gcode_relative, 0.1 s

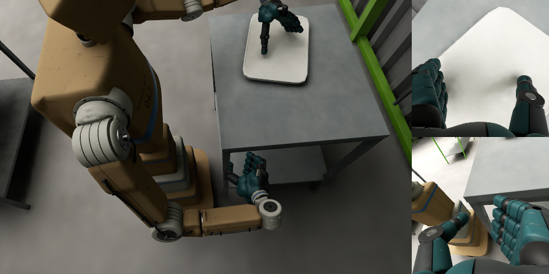R 387 -182 956, -19 83 -52, 96 5 -28, 52, tips 0 -40 180, 43 37 183, 14 37 183, -14 37 183, -43 37 183. L 676 407 1022, 35 -43 -83, -86 -50 -10, 156, tips 0 97 180, 43 -93 183, 14 -93 183, -14 -93 183, -43 -93 183. Camera 275 -513 1951, -1 43 -90, 99 -12 -7

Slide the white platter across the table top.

T1 G91 G1 X0.0 Y0.0 Z0.0 A0.0 B0.0 C0.0 S51.4
T2 G91 G1 X-0.3 Y-0.3 Z-4.5
